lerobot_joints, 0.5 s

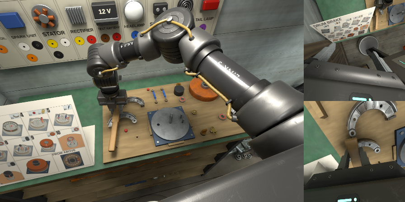R joints 96 -6 -117 72 -65 14 6, 551 6 76, 0 0 -100, -27 -96 0, 29. L joints 0 138 35 118 -66 54 120, 372 344 496, 16 -15 -97, -55 -83 4, 110. Torso joints 738. Base. Head -18 50. Camera 122 -22 629, 61 -20 -77, -31 -95 0
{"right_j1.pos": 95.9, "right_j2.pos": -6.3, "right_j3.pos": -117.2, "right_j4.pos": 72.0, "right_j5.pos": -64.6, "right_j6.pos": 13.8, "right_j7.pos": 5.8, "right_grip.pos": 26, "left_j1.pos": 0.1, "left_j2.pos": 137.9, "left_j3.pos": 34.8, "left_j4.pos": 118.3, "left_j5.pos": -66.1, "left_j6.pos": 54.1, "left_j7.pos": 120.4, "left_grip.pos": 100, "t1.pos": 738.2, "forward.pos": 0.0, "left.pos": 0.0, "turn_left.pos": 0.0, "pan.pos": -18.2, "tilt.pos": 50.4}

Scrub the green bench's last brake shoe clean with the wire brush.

{"right_j1.pos": 97.2, "right_j2.pos": 3.7, "right_j3.pos": -117.4, "right_j4.pos": 86.9, "right_j5.pos": -63.2, "right_j6.pos": 8.7, "right_j7.pos": 9.2, "right_grip.pos": 0, "left_j1.pos": 0.0, "left_j2.pos": 137.9, "left_j3.pos": 34.7, "left_j4.pos": 118.2, "left_j5.pos": -66.1, "left_j6.pos": 54.0, "left_j7.pos": 120.3, "left_grip.pos": 100, "t1.pos": 738.7, "forward.pos": 0.0, "left.pos": 0.0, "turn_left.pos": 0.0, "pan.pos": -18.1, "tilt.pos": 50.3}
